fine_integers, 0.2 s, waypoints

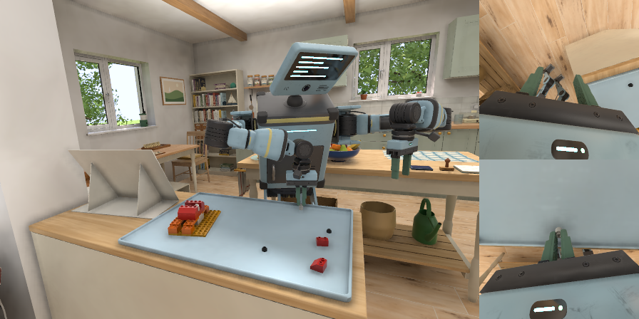R 366 -15 37, 0 0 -100, -10 -100 0, 9. L 409 320 152, 1 1 -100, 57 -82 0, 60. Base. Camera 1280 -174 407, -98 -7 -21, -7 100 -5
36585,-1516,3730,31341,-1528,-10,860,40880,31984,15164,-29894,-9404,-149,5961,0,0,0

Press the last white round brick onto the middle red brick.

36665,-1822,4831,31349,-1507,-60,17,40906,31984,15157,-29895,-9402,-145,5961,-8,-12,-4
